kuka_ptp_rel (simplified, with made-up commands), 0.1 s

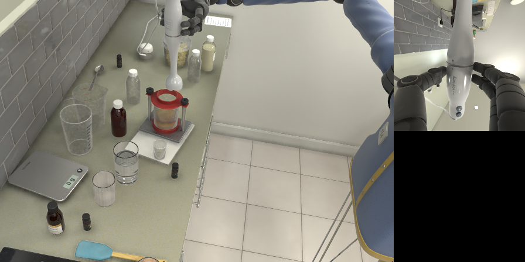R joints 106 76 -112 99 6 52 3, 808 -374 1349, 28 96 -4, -96 29 4, 53, tips 0 -38 176, 15 37 178, -15 37 178. Torso joints 772. Base. Camera 559 893 2022, 8 -75 -66, -98 -18 8

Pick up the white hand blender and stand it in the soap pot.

PTP_REL {A1 -0.70, A2 -0.58, A3 0.30, A4 -0.21, A5 1.10, A6 0.26, A7 -0.28}
GRIP(38.3)
